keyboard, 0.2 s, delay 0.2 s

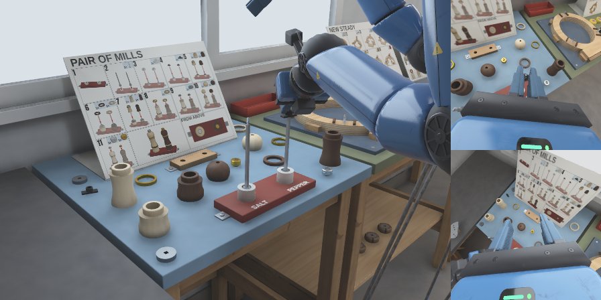R 62 56 965, -71 71 2, 3 0 100, 57. L 133 242 843, -9 58 81, 99 0 11, 13. Base. Camera 422, 0 38 93, 100 0 0

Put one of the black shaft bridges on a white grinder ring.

L> f42 x13
